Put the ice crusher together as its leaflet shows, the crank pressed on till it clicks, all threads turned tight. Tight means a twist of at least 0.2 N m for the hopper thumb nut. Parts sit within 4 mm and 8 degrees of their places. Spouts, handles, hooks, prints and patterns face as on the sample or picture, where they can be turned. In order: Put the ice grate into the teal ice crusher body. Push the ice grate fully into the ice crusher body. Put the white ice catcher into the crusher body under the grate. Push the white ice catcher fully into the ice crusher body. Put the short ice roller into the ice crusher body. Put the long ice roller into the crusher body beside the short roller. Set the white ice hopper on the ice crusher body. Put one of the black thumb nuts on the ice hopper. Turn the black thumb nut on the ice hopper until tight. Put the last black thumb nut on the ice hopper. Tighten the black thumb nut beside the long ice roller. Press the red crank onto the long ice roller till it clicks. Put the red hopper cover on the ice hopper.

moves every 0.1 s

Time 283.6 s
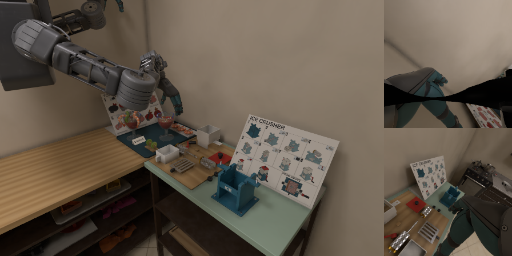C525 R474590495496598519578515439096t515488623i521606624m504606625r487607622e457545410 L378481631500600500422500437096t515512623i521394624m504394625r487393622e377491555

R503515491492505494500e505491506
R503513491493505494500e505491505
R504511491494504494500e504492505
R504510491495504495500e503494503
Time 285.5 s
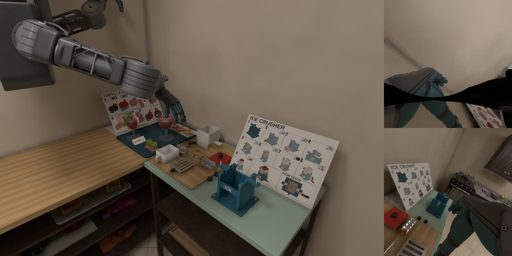C525 R478598486515599502571491430096t515488623i522605624m505606625r488583622e460538413 L378481631500600500422500437096t515512623i521394624m504394625r487393622e377491555

Ri502500500r502458447
Rr502485460
Rr501498486
Rr500500494
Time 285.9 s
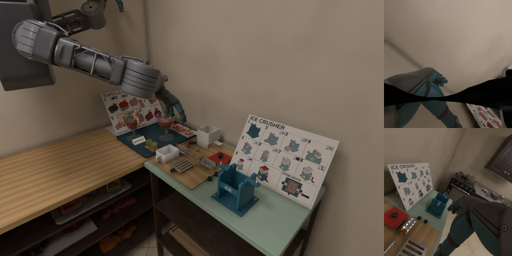C525 R478598486515599502571491430096t515488623i524605624m506606625r490539569e460538413 L378481631500600500422500437096t515512623i521394624m504394625r487393622e377491555

R500501500i500498501
R500506500t500508502i500494502m500496501
R500513499499500500500t500503501i500498501m500497500
R500524499t500512503i499494502m500493501r500500499
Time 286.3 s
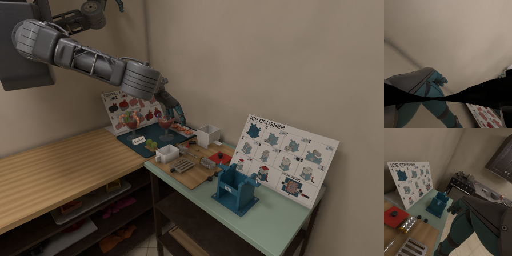C525 R478602486515599501571490430095t515492624i524602626m506603626r490540566e460539414 L378481631500600500422500437096t515512623i521394624m504394625r487393622e377491555

R500535499t500498499i500502499m500500499r501500500
R500545499500501500500t500497499
R501549499r500500501e495516509
R501551499e495515510
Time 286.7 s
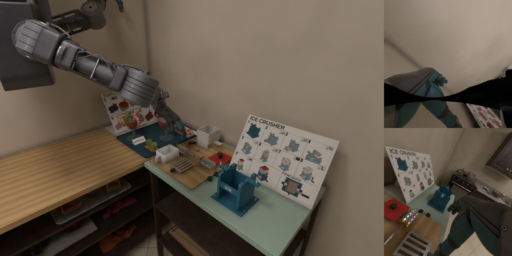C525 R478621485515599501570490429096t515491624i524603625m506603625r490540566e458546416 L378481631500600500422500437096t515512623i521394624m504394625r487393622e377491555

R501551499
R500552499
R500551499
R501547498
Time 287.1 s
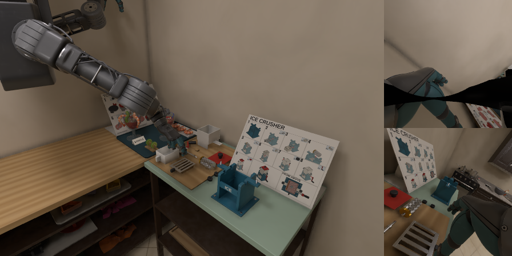C525 R479643485515599501570490429096t515490624i524603625m506604625r490540566e455554421 L378481631500600500422500437096t515512623i521394624m504394625r487393622e377491555

R501540499e492515514
R500529499
R500518500
R500509499
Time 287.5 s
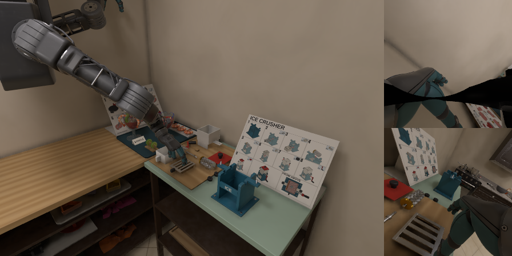C525 R479654485515599501570490430096t515490624i524603625m506604625r490540566e452559425 L378481631500600500422500437096t515512623i521394624m504394625r487393622e377491555

hold
hold
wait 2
Rr500497507
Rr500498508
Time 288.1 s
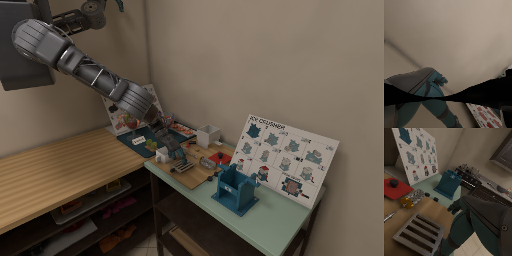C525 R479654485515599501570490430096t515490624i524603625m506604625r490538570e451560425 L378481631500600500422500437096t515512623i521394624m504394625r487393622e377491555

Rr500499508
Rr500499508
Rr500498507
Rr500498507
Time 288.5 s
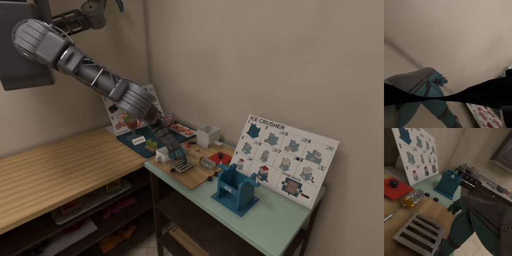C525 R479654485515599501570490430096t515490624i524603625m506604625r490536580e451560425 L378481631500600500422500437096t515512623i521394624m504394625r487393622e377491555

Rr500499507
Rr500499507
Rr500499507
Rr500500507
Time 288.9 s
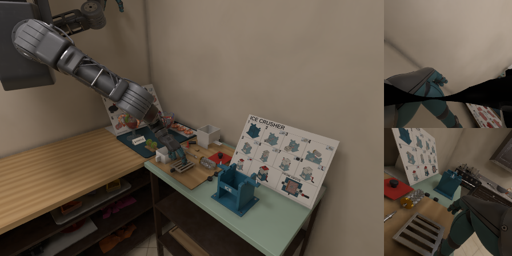C525 R479654485515599501570490430096t515490624i524603625m506604625r490535589e452560425 L378481631500600500422500437096t515512623i521394624m504394625r487393622e377491555

Rr500500507
Rr500501507
R500501500499500500500r500500503
R500504501r500500503
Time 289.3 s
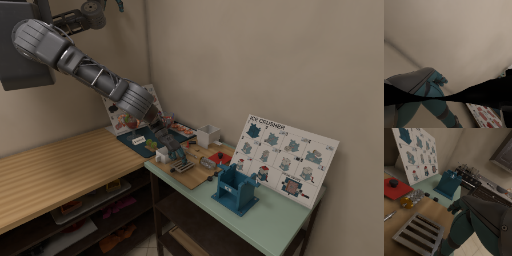C525 R479654485515599501570490430096t515490624i524603625m506604625r490535596e451560426 L378481631500600500422500437096t515512623i521394624m504394625r487393622e377491555

R499508502r500500503
R499516503
R499522504500499499500r500501503
R499524504r500501503
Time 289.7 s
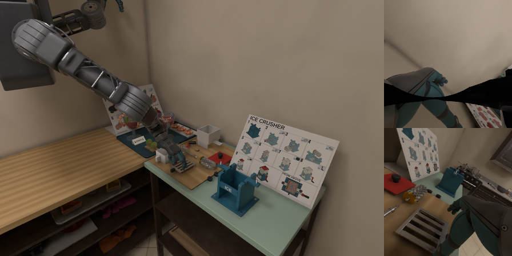C525 R478661486515599501571489430096t515490624i524603625m506604625r490536600e449563429 L378481631500600500422500437096t515512623i521394624m504394625r487393622e377491555

R500522503r500501503
R501517502r500501503
R500512501
hold
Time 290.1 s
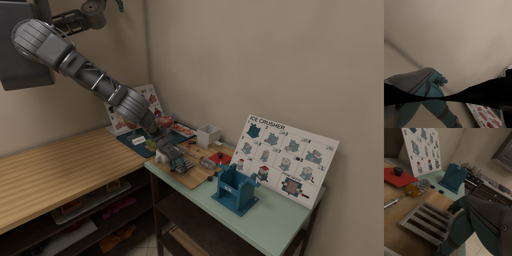C525 R478668487516599501571489430096t515490624i524603625m506604625r490537603e446567433 L378481631500600500422500437096t515512623i521394624m504394625r487393622e377491555

hold
R501500500
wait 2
Rr500501501
Rt502508501i497498500m498492500
Rt503514502i498490502m498489501r500500501
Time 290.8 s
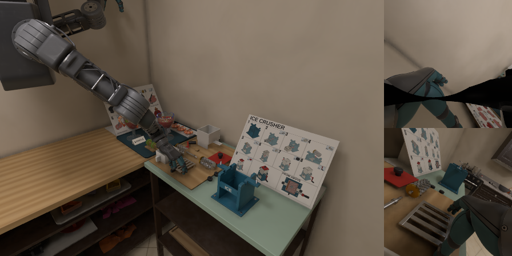C525 R479668487516599501571489430096t515492624i523603625m505602625r490537604e446567433 L378481631500600500422500437096t515512623i521394624m504394625r487393622e377491555

Rt503524502i499489502m498489500
Rt503527501i500489502m499491501
Rt503527499i500489501m499490500
Rt503527499i501489501m499489499r499501500
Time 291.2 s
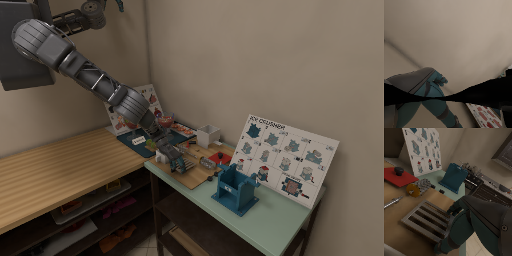C525 R478668487515599501571490430080t517501625i522596626m503596626r490537604e446567433 L378481631500600500422500437096t515512623i521394624m504394625r487393622e377491555

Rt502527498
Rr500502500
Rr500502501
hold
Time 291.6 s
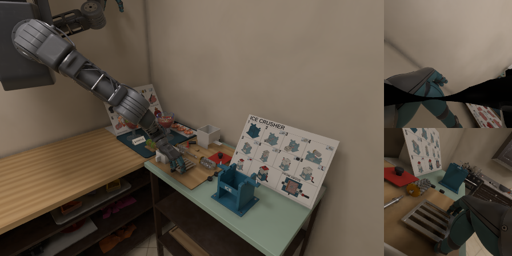C525 R478668487515599501571490430078t518502625i523596626m503595625r490537603e446567433 L378481631500600500422500437096t515512623i521394624m504394625r487393622e377491555

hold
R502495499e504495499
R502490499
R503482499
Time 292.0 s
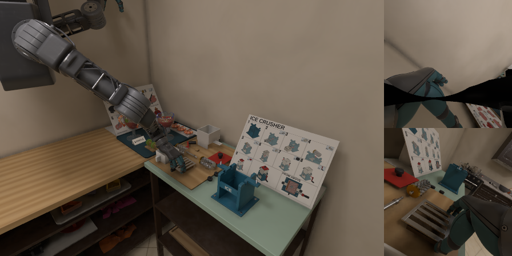C525 R478666488515599501571490431078t519502625i523596626m502595625r489537603e447566433 L378481631500600500422500437096t515512623i521394624m504394625r487393622e377491555

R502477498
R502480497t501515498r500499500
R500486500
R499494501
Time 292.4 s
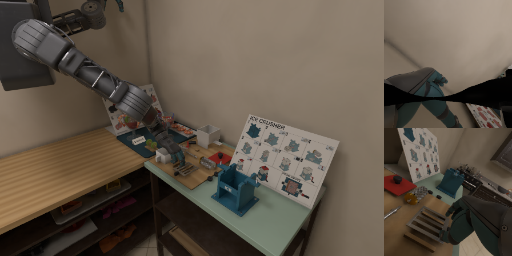C525 R479658487516599501571489430041t520528623i523585627m502585624r489538604e450562429 L378481631500600500422500437096t515512623i521394624m504394625r487393622e377491555

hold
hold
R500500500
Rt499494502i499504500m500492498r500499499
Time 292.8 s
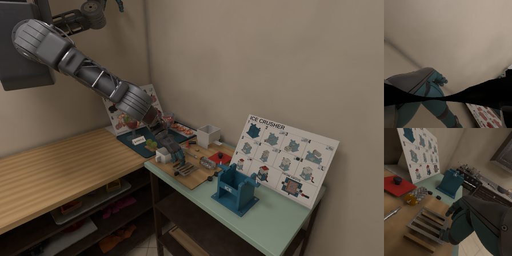C525 R479658487516599501571489430041t520529623i523585627m502584624r489537604e450562429 L378481631500600500422500437096t515512623i521394624m504394625r487393622e377491555

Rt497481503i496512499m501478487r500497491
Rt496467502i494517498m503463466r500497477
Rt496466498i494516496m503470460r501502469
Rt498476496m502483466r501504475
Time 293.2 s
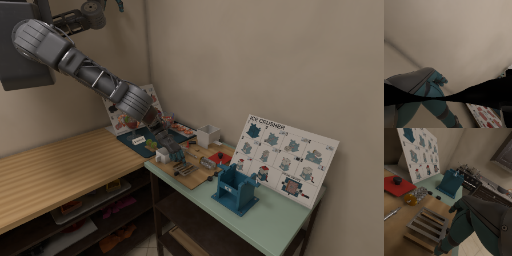C525 R479658487516599501571489430065t516495625i517603624m506546587r490536576e450562429 L378481631500600500422500437096t515512623i521394624m504394625r487393622e377491555

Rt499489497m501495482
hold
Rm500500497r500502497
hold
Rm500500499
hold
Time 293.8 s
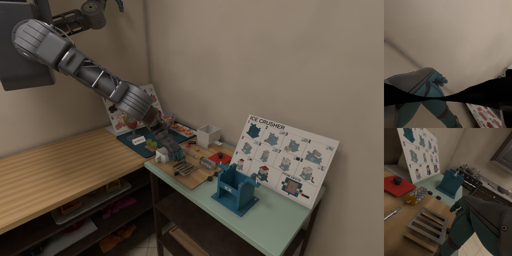C525 R479658487516599501571489430072t515488623i516606623m506544574r490540566e450562429 L378481631500600500422500437096t515512623i521394624m504394625r487393622e377491555

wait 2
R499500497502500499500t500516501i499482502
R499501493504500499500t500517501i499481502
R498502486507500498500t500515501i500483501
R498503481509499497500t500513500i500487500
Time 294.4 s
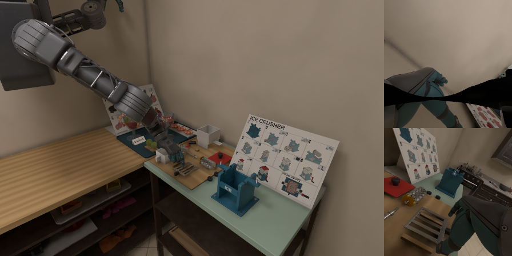C525 R478658485517599504571491430049t515502624i515589625m506544574r490540566e450562424 L378481631500600500422500437096t515512623i521394624m504394625r487393622e377491555

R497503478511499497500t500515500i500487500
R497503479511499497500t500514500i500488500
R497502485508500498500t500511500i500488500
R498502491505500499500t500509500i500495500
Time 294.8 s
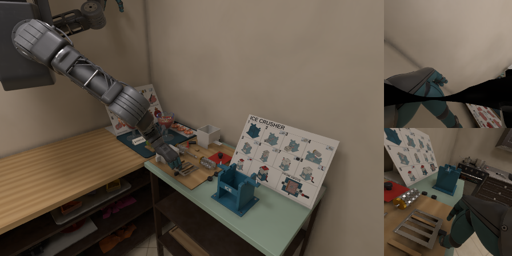C525 R477659477521596520571499430024t515519624i515573625m506544574r490540566e450560413 L378481631500600500422500437096t515512623i521394624m504394625r487393622e377491555

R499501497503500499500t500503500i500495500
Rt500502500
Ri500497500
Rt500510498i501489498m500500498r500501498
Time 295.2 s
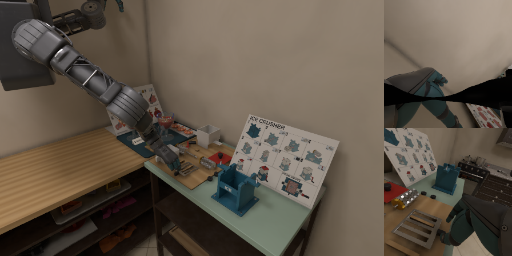C525 R477660476522595523571501430017t515523624i515568625m506544574r490540566e450559411 L378481631500600500422500437096t515512623i521394624m504394625r487393622e377491555

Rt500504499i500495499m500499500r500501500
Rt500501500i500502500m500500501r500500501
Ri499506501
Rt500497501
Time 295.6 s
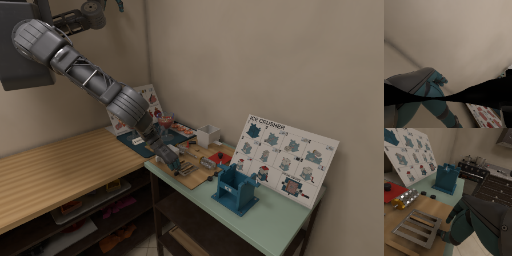C525 R477660476522595522571500430013t515527624i516566625m506543574r490540566e450559411 L378481631500600500422500437096t515512623i521394624m504394625r487393622e377491555

hold
hold
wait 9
R501504500
R502509501500499499500
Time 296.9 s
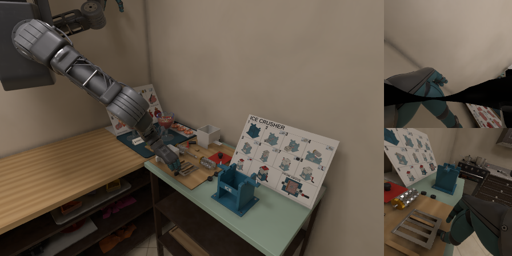C525 R477661476522595522571500430015t515526624i515567625m506544575r490540566e449560411 L378481631500600500422500437096t515512623i521394624m504394625r487393622e377491555

R502515502501499499500e492512502
R503517503501499499500e489516502
R503515503
R503510503
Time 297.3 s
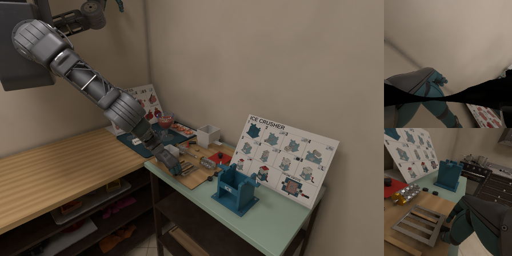C525 R478667477522595523572500431015t515526624i515567625m506544575r490540566e446565413 L378481631500600500422500437096t515512623i521394624m504394625r487393622e377491555

R502504502
hold
R501500500
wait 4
R500501500
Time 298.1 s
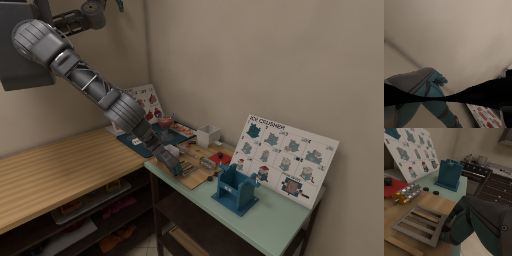C525 R479668478523595524572500431015t515526624i515567625m506544575r490540566e446565414 L378481631500600500422500437096t515512623i521394624m504394625r487393622e377491555

hold
R499502500
R499502501
R499502501
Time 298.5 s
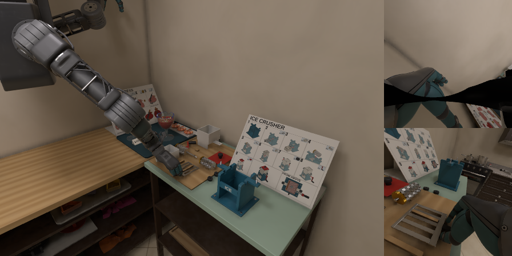C525 R479668478523595523572500431015t515526624i515567625m506544575r490540566e446566414 L378481631500600500422500437096t515512623i521394624m504394625r487393622e377491555

R500502501501499500500
R500503500
hold
R500500500
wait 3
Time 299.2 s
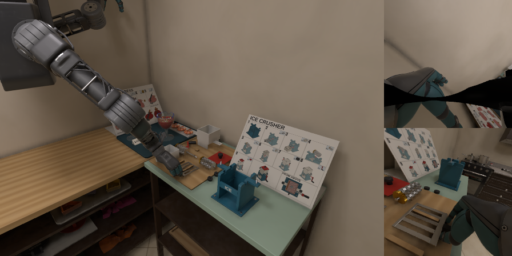C525 R479669478522594525573501431015t515525624i515567625m506544575r490540566e445566414 L378481631500600500422500437096t515512623i521394624m504394625r487393622e377491555

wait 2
R499500500t500506500i500496500
hold
Rt500506500i500495500
Rt499505500i500495500
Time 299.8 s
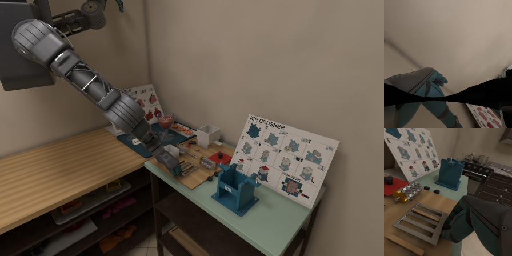C525 R478669478522594525573501431007t515531625i515563625m506544575r490540566e445566414 L378481631500600500422500437096t515512623i521394624m504394625r487393622e377491555

Rt500505500i501495500
Rt500505500i501495500
R501500499t500506500i501495500
R501500499t500504499i500495500
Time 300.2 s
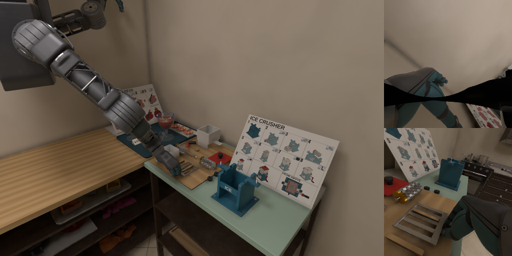C525 R478669478522594525573501431002t515533625i516558626m506544575r490540566e445566414 L378481631500600500422500437096t515512623i521394624m504394625r487393622e377491555

Rt502521492i503482492m500500498r500500498
Rt505541477i508464477m500500497r500500497
Rt507548469i510458469m500500497
Rt506540477i508464477m500500497r500500497
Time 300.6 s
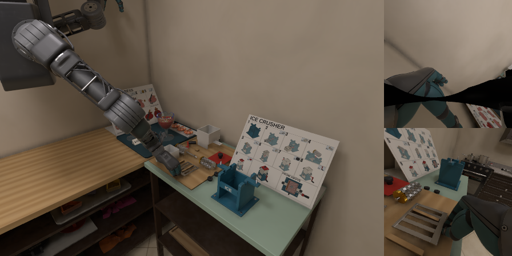C525 R478669478522594525573501431000t515537624i516556625m506544572r490540564e445566414 L378481631500600500422500437096t515512623i521394624m504394625r487393622e377491555

Rt504533484i506470484m500500497r500500497
Rt504532484i506469483m500500497
Rt505538479i508465478m500500497r500500497
Rt506542474i509461473m500500497
Rt507547469i510457468m500500497r500501497
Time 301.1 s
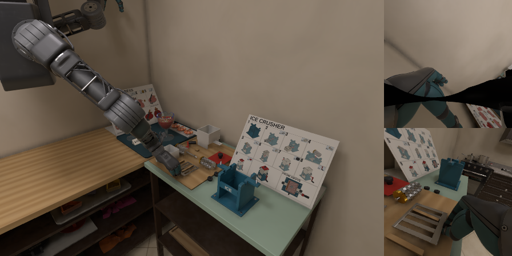C525 R478669478522594524573501431000t515536624i516556625m506544568r490540560e445566414 L378481631500600500422500437096t515512623i521394624m504394625r487393622e377491555

Rt509550464i512454463m500500497r500501497
Rt510551461i513452459m500500497
Rt509550463m500500497r500501498
Rt509548464m500501498
